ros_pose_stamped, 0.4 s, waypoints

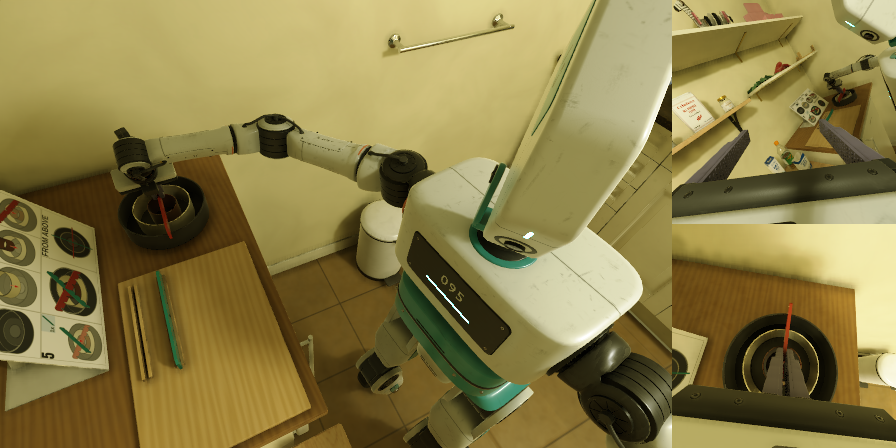R 477 -696 89, -5 -47 -88, -99 11 0, 5. L 286 340 444, 62 -78 -7, -73 -54 -42, 128. Base. Camera 474 151 845, -36 -52 -77, -85 53 3
right_pose: {position: {x: 0.4775, y: -0.6955, z: 0.0889}, orientation: {x: 0.647, y: -0.721, z: 0.165, w: 0.182}}
right_gripper: {position: 0.0051}
left_pose: {position: {x: 0.2865, y: 0.3404, z: 0.4443}, orientation: {x: 0.575, y: -0.452, z: 0.664, w: 0.156}}
left_gripper: {position: 0.1280}
base: {forward: 0.0000, left: 0.0000, turn_left: 0.000}

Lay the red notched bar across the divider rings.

right_pose: {position: {x: 0.4778, y: -0.6958, z: 0.0785}, orientation: {x: 0.647, y: -0.722, z: 0.165, w: 0.181}}
right_gripper: {position: 0.0000}
left_pose: {position: {x: 0.2864, y: 0.3405, z: 0.4443}, orientation: {x: 0.575, y: -0.452, z: 0.664, w: 0.156}}
base: {forward: -0.0003, left: 0.0000, turn_left: 0.000}
